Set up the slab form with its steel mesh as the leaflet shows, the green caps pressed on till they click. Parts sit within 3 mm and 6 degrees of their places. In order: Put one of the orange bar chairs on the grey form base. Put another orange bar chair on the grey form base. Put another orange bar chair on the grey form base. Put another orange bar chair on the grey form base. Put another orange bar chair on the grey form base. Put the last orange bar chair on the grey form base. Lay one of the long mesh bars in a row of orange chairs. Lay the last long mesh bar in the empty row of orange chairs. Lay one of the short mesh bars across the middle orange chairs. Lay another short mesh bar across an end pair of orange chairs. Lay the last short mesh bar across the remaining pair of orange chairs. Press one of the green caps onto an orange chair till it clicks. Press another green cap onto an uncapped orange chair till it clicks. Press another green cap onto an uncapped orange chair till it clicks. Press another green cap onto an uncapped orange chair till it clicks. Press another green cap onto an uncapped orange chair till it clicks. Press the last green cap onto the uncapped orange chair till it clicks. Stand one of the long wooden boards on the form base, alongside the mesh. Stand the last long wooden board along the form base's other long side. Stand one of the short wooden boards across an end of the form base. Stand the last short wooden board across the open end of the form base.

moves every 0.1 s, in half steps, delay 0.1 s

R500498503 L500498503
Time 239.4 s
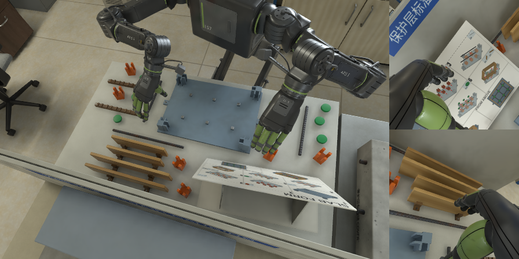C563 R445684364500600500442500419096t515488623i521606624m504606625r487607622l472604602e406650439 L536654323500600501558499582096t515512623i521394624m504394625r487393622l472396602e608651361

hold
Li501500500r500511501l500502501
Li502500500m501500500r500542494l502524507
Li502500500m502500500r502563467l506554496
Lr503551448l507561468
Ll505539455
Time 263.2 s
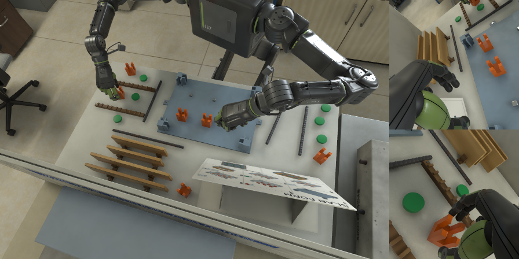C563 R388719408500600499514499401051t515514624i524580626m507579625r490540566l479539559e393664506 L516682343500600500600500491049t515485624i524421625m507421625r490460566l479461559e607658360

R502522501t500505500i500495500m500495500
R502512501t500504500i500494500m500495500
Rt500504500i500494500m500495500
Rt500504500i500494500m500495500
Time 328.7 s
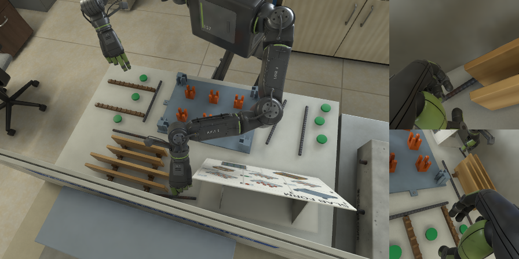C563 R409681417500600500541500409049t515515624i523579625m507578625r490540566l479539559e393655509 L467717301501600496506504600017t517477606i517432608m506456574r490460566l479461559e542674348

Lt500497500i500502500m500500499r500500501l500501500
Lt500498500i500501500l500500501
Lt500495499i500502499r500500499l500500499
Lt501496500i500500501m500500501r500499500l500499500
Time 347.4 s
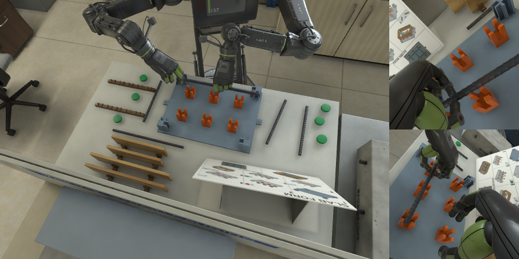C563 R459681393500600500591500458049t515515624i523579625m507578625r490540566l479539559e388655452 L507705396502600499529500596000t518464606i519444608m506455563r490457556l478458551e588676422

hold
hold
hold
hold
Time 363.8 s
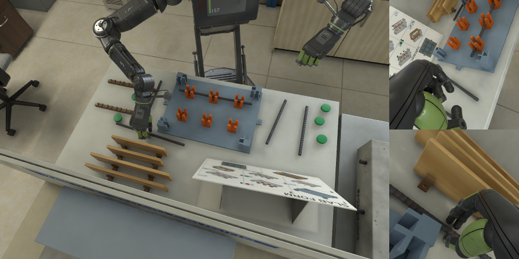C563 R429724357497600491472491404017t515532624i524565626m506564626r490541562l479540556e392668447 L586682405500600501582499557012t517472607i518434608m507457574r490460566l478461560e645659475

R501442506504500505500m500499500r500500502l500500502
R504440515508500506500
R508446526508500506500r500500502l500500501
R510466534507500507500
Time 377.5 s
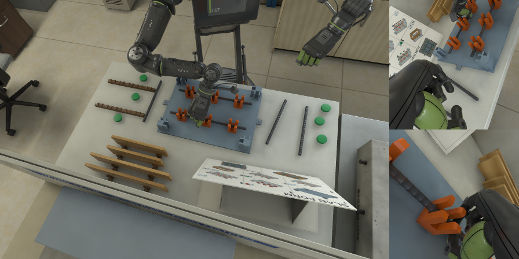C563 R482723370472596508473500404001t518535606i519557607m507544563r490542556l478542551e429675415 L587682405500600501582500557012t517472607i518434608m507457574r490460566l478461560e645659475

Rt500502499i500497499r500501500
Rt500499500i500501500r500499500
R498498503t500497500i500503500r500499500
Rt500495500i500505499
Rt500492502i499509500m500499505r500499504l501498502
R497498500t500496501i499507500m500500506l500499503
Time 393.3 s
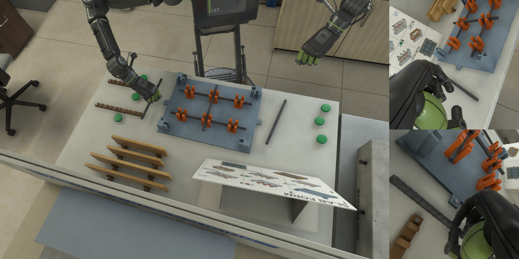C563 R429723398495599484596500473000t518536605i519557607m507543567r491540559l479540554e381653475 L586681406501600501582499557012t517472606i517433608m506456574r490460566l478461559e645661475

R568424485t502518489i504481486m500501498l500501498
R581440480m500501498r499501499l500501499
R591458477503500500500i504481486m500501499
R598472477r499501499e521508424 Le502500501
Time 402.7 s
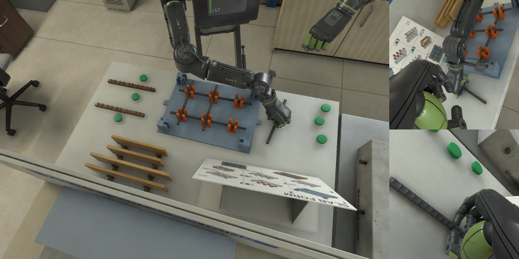C563 R564729366493599487589500454000t518536605i519557607m507543568r490540560l479540555e474671409 L587664406501600501582499557012t517472606i517433608m506456574r490460566l478461559e643656468

R484424505500492500500i504481487m500500497r500501497l500500498
R460416508501492498500e456458486
R439418510503490500500t503518489m500501498l500501498e435458487
R419434513503490500500e417464492 L496498502
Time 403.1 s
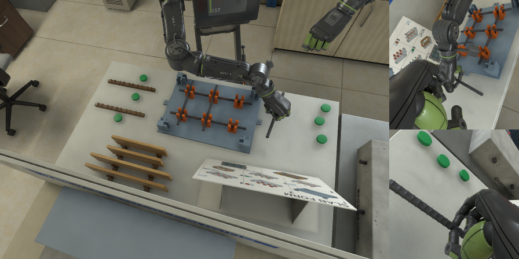C563 R559714367495599486591499458000t517536605i518557608m507543565r490541558l479540553e468665407 L587664406500600501582499557012t517472606i517433608m506456574r490460566l478461559e643656468

R408450515503490500500m500501498r499501499
R399466516503490500500
R397478516503490500500
R399494516503490500500m500501500r500502499l500501499
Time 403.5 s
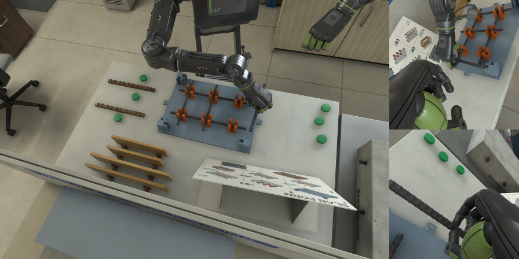C563 R539705370496599487594499466000t517536605i518557608m507544563r490541557l478541551e449659407 L586664406501600501582499557012t517472606i517433608m506456574r490460566l478461559e643656468

R411508514503490500500
R436518510503492500500
R463524507503494500500
R483516503503496500500
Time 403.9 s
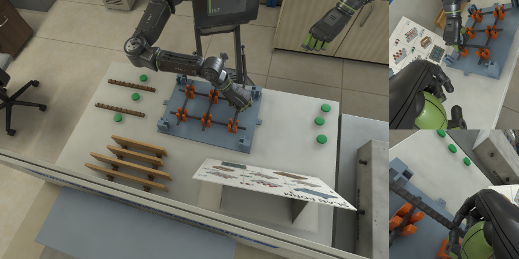C563 R523707373498599488596499472000t517536605i518557608m507545563r490543556l478542551e432662411 L586664406501600501582499557012t517472606i517433608m506456574r490460566l478461559e643656468

R493506503
hold
hold
R498502503
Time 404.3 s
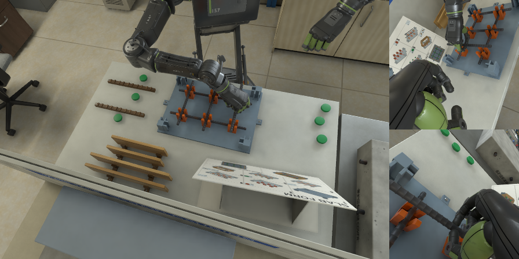C563 R522709373498599489596499473000t517536605i518557608m507545563r490543556l478542551e430663412 L587664406501600501582499557012t517472606i517433608m506456574r490460566l478461559e643656468

R498508503502502501500e504496498
R499516502
R500518500501502498500
R498522503501502498500
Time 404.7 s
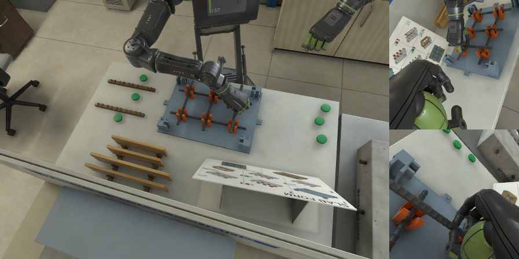C563 R522712373497599490596500472000t517536605i518557608m507545563r490543556l478542551e430663412 L587664406501600501582499557012t517472606i517433608m506456574r490460566l478461559e643656468

R498522503
R498522503
R499522502
R499516502
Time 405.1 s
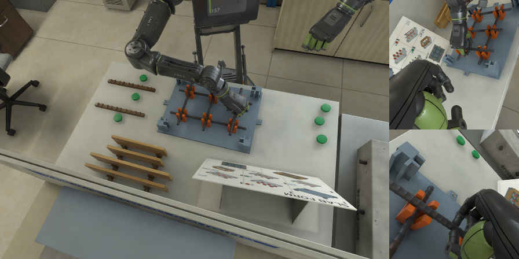C563 R522718373497600491596500471000t517536605i518557608m507545563r490543556l478542551e430666413 L587664406501600501582499557012t517472606i517433608m506456574r490460566l478461559e643656468

R499512502t503517490i504481485
hold
R499500502
hold
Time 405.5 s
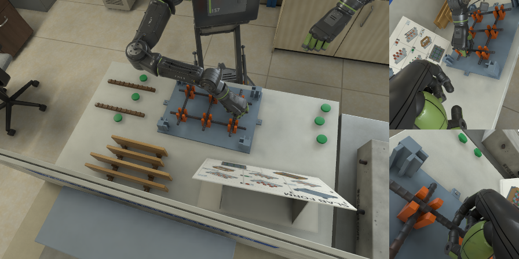C563 R522720373498600491596500471000t518536605i519557607m507545563r490543556l478542551e430668413 L587664406501600501582499557012t517472606i517433608m506456574r490460566l478461559e643656468

hold
Rt501509496i501490494
R497498500t500500501i500499500
R497496500t500498500i500502500
Rt500496501i500504500
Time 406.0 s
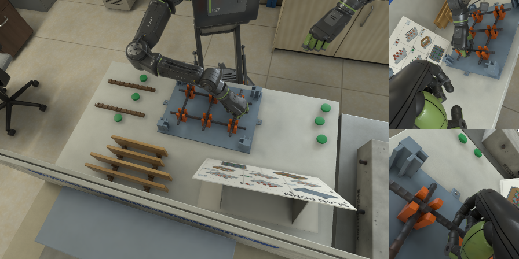C563 R522720373498600491596500471002t517534606i518557608m507545563r490543556l478542551e430668413 L587664406501600501582499557012t517472606i517433608m506456574r490460566l478461559e643656468

Rt500493501i500508500m500499503r500499502l500499501
Rt500492502i499509500m500499506r500497503l501498505
Rt500497500i499505500r500499505l500499504
Rm500500506r500499503l501498504
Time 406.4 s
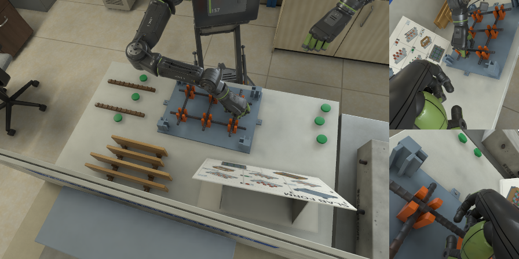C563 R522720373497600491596500471014t517527607i518566608m507544567r490541558l478540553e430668413 L587664406501600501582499557012t517472606i517433608m506456574r490460566l478461559e643656468

Rm500500505r500501504l501499504 Lt501502504i500497506m500500504
Rm500499505r500499505l501499504 Lt501513514i498485515m499497521
Rr500499505 Lt501526518i502471517m498477542
Lt498533512i505468509m499445544
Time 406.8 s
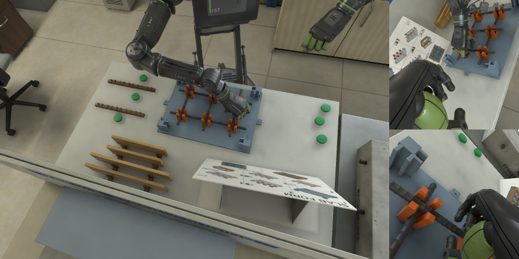C563 R522720373497600491596500471012t517528606i517567608m507544573r490541564l479539558e430668413 L587664406501600501582499557025t518480616i516423620m505456588r490460566l478461559e643656468

Rl500500501 Lt498527503i506481502m500447528
Lt497515498i505490498m502461508
Li503496499m502483500
hold
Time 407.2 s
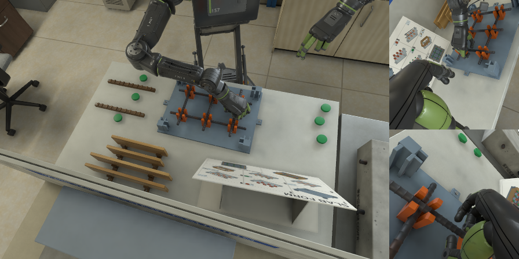C563 R522720373497600491596500471012t517528606i517567608m507543574r490540566l479539560e430668413 L587664406501600501582499557096t516511623i523395625m506399626r490460566l478461559e643656468

hold
R498480503 L505496486500492500500t500490501i500505501m500506500
R498460503 L514496471500482500500t500483501i500512501m500512500
R492436504500502500500 L525496452500478500500t500485501i500513501m500512500
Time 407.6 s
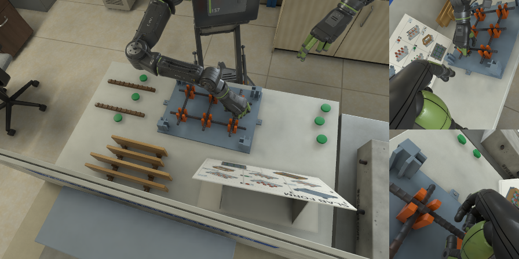C563 R522717373498600490596499471012t517528606i517567608m507543574r490540566l479539560e430667413 L588664403500600501580499560094t515507624i524398625m506398625r490460566l478461559e643656468

R484420508503502500500 L534496436500478500500t500487500i500511500m500512500
R468410514503504500500e474452506 L539504422500480500500t500493500i500511500m500512500
R450412521e457452516 L540514418498480499500t500493500i500510500m500511500
R433420528503504500500 L540530421500478497500t500494500i500501500m500501500
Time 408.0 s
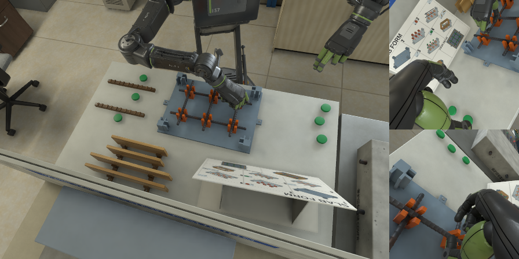C563 R517701375498600492595500469012t517528606i517567608m507543574r490540566l479539560e427660413 L595665389500600501569499572062t515491624i524414626m506414625r490460566l478461559e641656462

R422432532 L537548428498478499500t500497500i500503500m500503500
R414446537503504500500 L532566439498480499500t500496500
R410456539 L526580450498478499500t500501500
R405464540503502500500 L519588460498478499500t500496500m500502500
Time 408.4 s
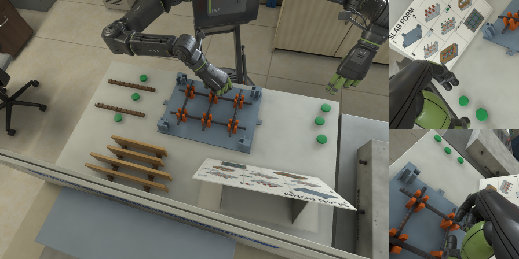C563 R501687382498600493594499466012t517528606i517567608m507543574r490540566l479539560e413653421 L603676374500600502557499582053t515486624i524418626m506418625r490460566l478461559e638659456

R402472540503502500500 L514592471498478499500t500502500
R402480540503504500500e432490577 L510596480498480499500
R401484542504504501500 L507596487498480499500
R399486540 L506594492498478499500m500499500
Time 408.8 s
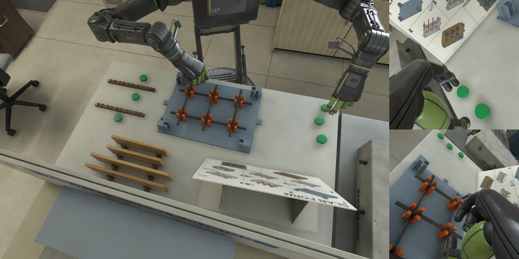C563 R480682390499600494593499464012t517528606i517567608m507543574r490540566l479539560e397652436 L606697367500600501544499590053t515487624i524418626m506419625r490460566l478461559e637666457

R402490540503502500500 L504588495500478500500e501524513
R402494540504504498500 L501570498500482500500
R399496540 L499552502498484499500
R401498542503502500500 L499526502498490499500
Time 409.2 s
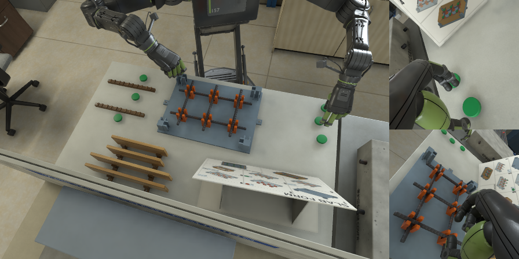C563 R459680399499600496592499462012t517528606i517567608m507543574r490540566l479539560e386651456 L607714366500600501530498595054t515488624i524418626m506418625r490460566l478461559e637672460

R401498542503504500500
R402498540503504500500
R402500540503504500500 L499498502
R405502540
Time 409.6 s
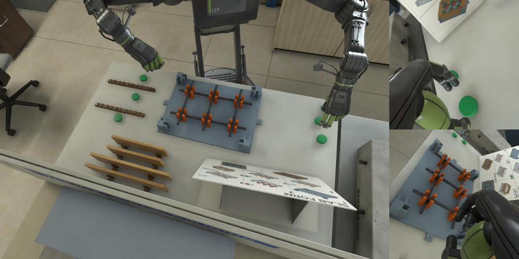C563 R437680408500600497592499460012t517528606i517567608m507543574r490540566l479539560e381651477 L607717366501600501527499596054t515488624i524418626m506418625r490460566l478461559e637673461

R411502537503502500500e500502564
R426502530504504501500e502506546
R444500523
R469498512
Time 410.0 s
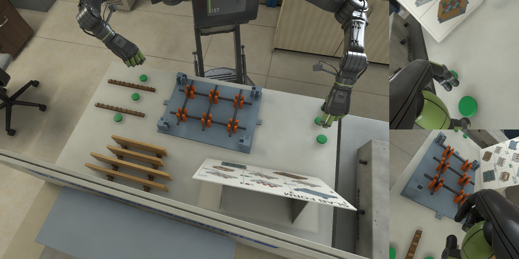C563 R419681415500600499590499457012t517528606i517567608m507543574r490540566l479539560e381651492 L607716367501600501527499596054t515488624i524418626m506418625r490460566l478461559e637673461

hold
hold
hold
hold
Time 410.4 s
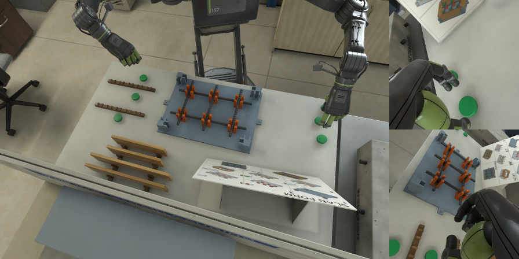C563 R417681416500600499590500457012t517528606i517567608m507543574r490540566l479539560e381651494 L607717367501600501527499596054t515488624i524418626m506418625r490460566l478461559e637673461

L502498501
R503500502 L504498501
hold
hold
R502498501
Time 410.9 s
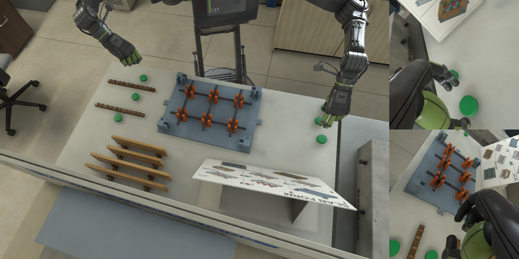C563 R417681416500600499590500457012t517528606i517567608m507543574r490540566l479539560e381651494 L607717366501600501527499596054t515488624i524418626m506418625r490460566l478461559e637673461

hold
L500502500
L500514500
L499528502t500499500
L500534503t500494500i500503500m500503500
L502532501499500502500t500495500i500505500m500505500
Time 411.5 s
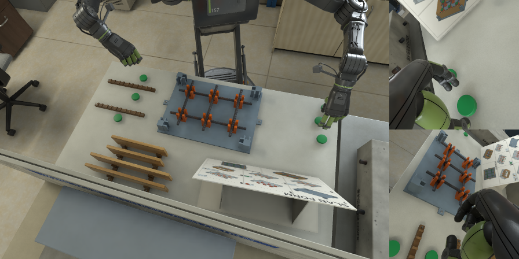C563 R417681416500600499590500457012t517528606i517567608m507543574r490540566l479539560e381651494 L607720366501600501527499596054t515488624i524418626m506418625r490460566l478461559e637674461

L502524501t500495500i500505500m500505500
L500514500t500496500i500505500m500505500
L499506502t500496500i500506500m500505500
Lt500496500i500506500m500505500
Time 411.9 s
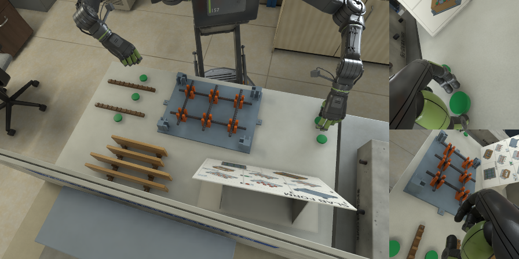C563 R417681416500600499590500457012t517528606i517567608m507543574r490540566l479539560e381651494 L607725366500600501527499596043t515482624i523424626m506424625r490460566l478461559e636676461

Lt500496500i500506500m500505500
Lt500496500i500506500m500505500
Lt500501500i500501500m500505500
Lt500499500i500502500m500501500
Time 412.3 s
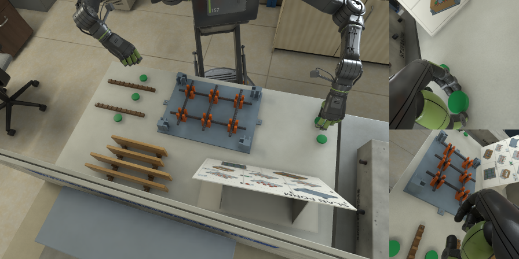C563 R417681416500600499590500457012t517528606i517567608m507543574r490540566l479539560e381651494 L607726366500600501527499596033t515479625i524430626m506430626r490460566l478461559e636676461

L502496501t500492499i500505499m500502499r500500499l501500499
L500482503t501485497i499508498m500504498r500500497l501500497
L495464504i499507498m500505498
L474446508t501486497i499508498m500506498r500500497l501500497
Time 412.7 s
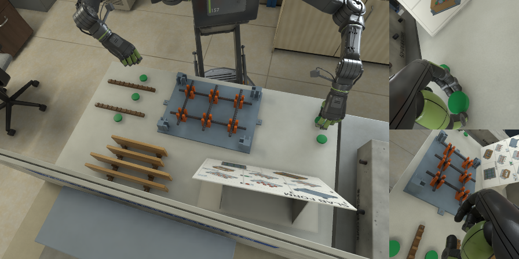C563 R417681416500600499590500457012t517528606i517567608m507543574r490540566l479539560e381651494 L607724367500600501527499596032t515478625i524432626m506431625r490460565l479461558e636676461

L449438515t501486497r500500497l501499497
L428442522i499509498m500507498
L411450524t502485497r500500497l500500498
L403462528t502483496i498510498m500508498r500500497l500500498
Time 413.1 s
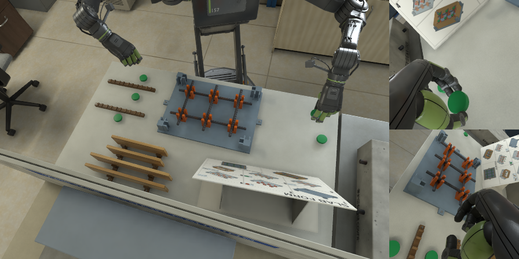C563 R417681416500600499590500457012t517528606i517567608m507543574r490540566l479539560e381651494 L597713369500600500527500596031t515477624i524432626m506431625r490460561l480460555e637673460

L400470529t502481495l500500498e483496468
L400476529i498510497r499499498l500499498
L400480529i499511497m499508497
L399484530r500499499l500499499
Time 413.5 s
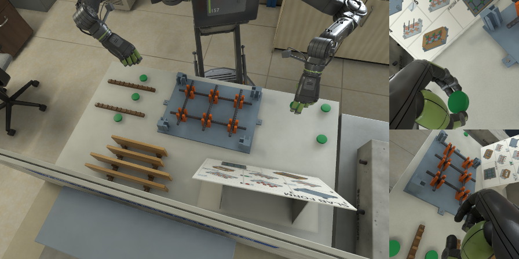C563 R417681416500600499590500457012t517528606i517567608m507543574r490540566l479539560e381651494 L576706375501600500527499596030t515477624i524432626m506431626r490460558l479460552e633673454

L399486530
L397488529m500508497r500499499l500499499
L397490529
L399492530
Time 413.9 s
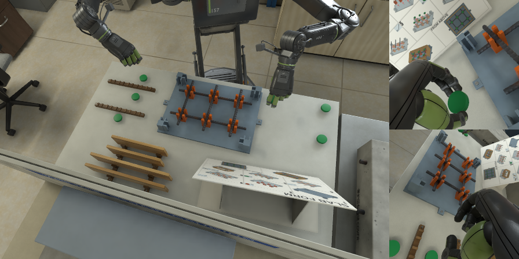C563 R417681416500600499590500457012t517528606i517567608m507543574r490540566l479539560e381651494 L554703381501600500527499596030t515477624i524432626m506432625r490459557l479459551e624675443

L399494530r500499499e433502446
L399498530
L399498530
L398500532
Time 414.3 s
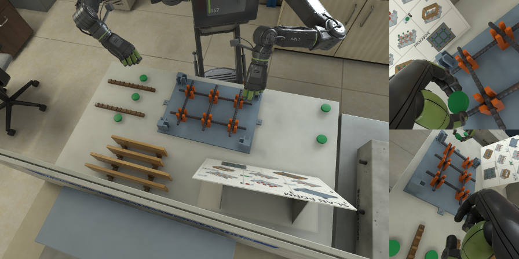C563 R417681416500600499590500457012t517528606i517567608m507543574r490540566l479539560e381651494 L532702388501600500527500596030t515477624i524432626m506432625r490458556l478459551e609676431

L399502530
L406506528
L414510527
L436516520
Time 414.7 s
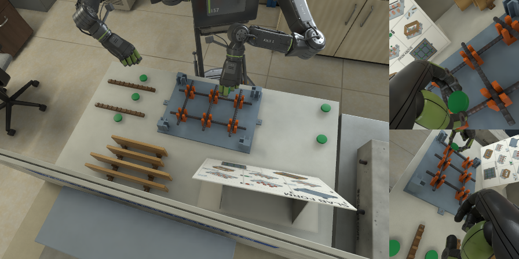C563 R417681416500600499590500457012t517528606i517567608m507543574r490540566l479539560e381651494 L510703394501600500527500596030t515477624i524432626m506432625r490458556l478459551e590678423

L461520513
L483514507
hold
hold
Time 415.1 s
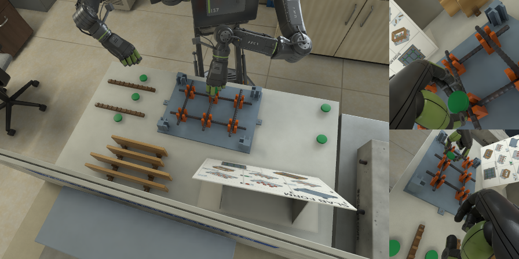C563 R417681416500600499590500457012t517528606i517567608m507543574r490540566l479539560e381651494 L500707397501600500527500596030t515477624i524432626m506432625r490458556l478459551e581680422

hold
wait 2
L503504502e503498500
L505508504500500503500e506502502
L505510504e506504502
